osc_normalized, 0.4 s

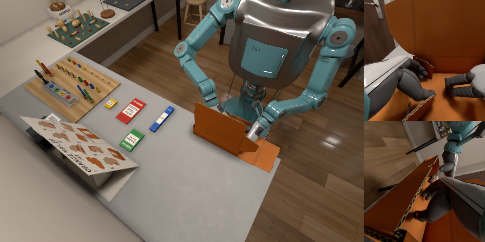R 528 -36 19, 42 4 -91, 1 100 4, 45, tips 15 17 124, 21 77 125, 4 77 125. L 540 65 31, 22 -63 -74, -94 -33 0, 45, tips 15 -17 124, 21 -76 125, 4 -77 125. Base. Camera 1017 117 853, -44 -33 -83, -54 84 -5

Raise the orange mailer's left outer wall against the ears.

[0.000, 0.000, 0.000, 0.000, 0.000, 0.000, 0.09, 0.003, -0.007, 0.002, 0.000, 0.001, 0.006, 0.000, 0.000, 0.000, -0.077, 0.102, 0.314, -0.003, 0.000, -0.361, 0.04, 0.000, 0.000, 0.000, 0.000, 0.008, -0.001, 0.000, 0.000, 0.000, 0.000, 0.000, 0.000]
